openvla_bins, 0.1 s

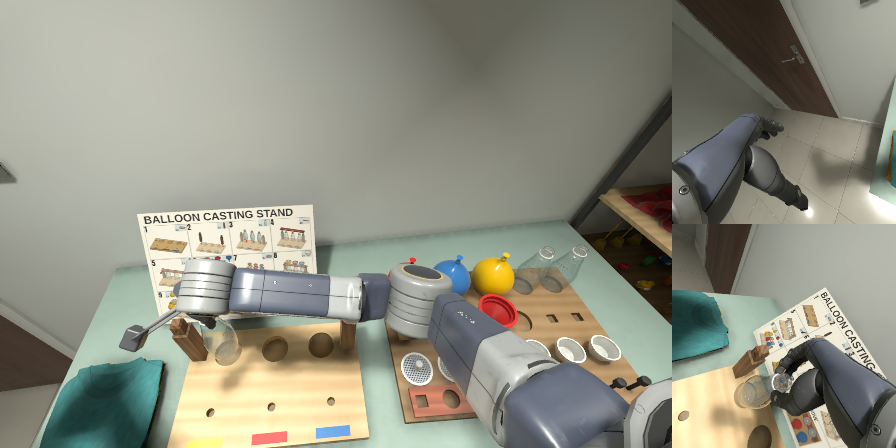R -260 183 584, 0 71 70, -71 -50 50, 23, tips 15 25 125, 24 63 126, 6 64 125, -10 43 56, -22 42 51. L -692 244 178, 0 71 70, 87 34 -35, 96, tips 15 12 123, 21 -106 124, 4 -106 125, -13 -107 122, -28 -104 102. Base. Camera 1545, 0 -71 -70

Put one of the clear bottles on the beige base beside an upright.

128 129 129 128 128 128 22 128 128 128 128 128 128 128 128 128 128 128 128 128 128 128 128 128 128 128 128 128 255 128 128 128 128 128 128 128 128 128 128 128 128 128 128 128 128 128 128
